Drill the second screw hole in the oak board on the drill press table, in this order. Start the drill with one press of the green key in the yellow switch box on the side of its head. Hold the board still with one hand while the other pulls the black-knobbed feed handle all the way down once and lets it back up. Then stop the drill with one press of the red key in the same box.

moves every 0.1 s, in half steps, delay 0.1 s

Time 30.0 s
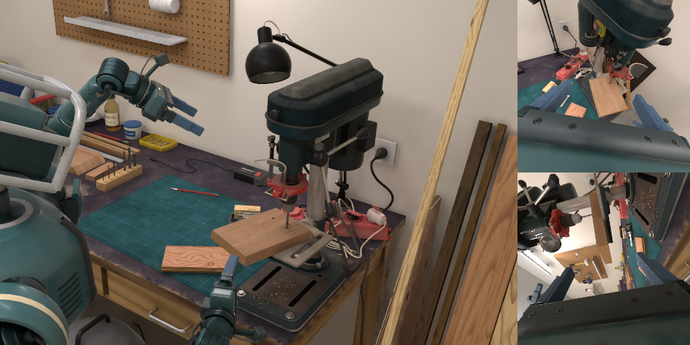C527 R492708533515500599500600500110e462719407 L470637586582554519522500403110e376658603

hold
hold
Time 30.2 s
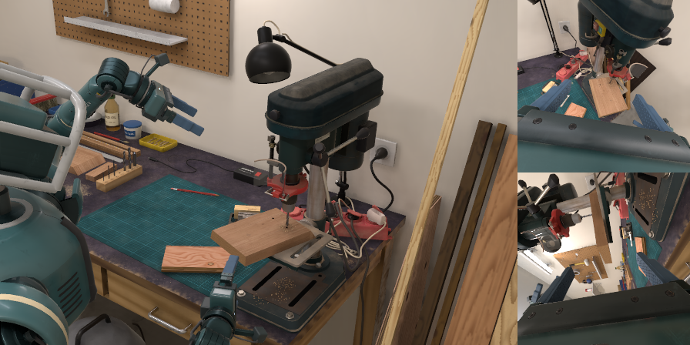C527 R492708533515500599500600500110e462719407 L470637586582554519522500403110e376658603

done
